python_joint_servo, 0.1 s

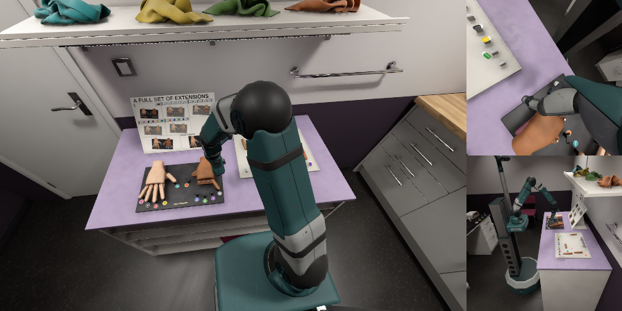R joints -24 30 114 36 -168, 498 168 96, 58 12 -80, -79 -17 -60, 0, tips 55 42 118, 21 48 121, 6 40 64. Torso joints 656. Base. Head -9 52. Camera 14 162 781, 61 -9 -78, -15 -99 0
arm.servo_j([-0.412, 0.521, 1.990, 0.637, -2.936])
arm.gripper.move(0.000)
arm.move_thumb(0.055, 0.042, 0.118)
arm.move_index(0.021, 0.048, 0.121)
arm.move_middle(0.006, 0.040, 0.064)
torso.move(0.656)
base.move(0.000, 0.000, 0.000)
head.move(-0.151, 0.902)

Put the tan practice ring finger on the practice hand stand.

arm.servo_j([-0.290, 0.594, 1.859, 0.686, -2.944])
arm.move_middle(0.006, 0.040, 0.063)
head.move(-0.148, 0.901)
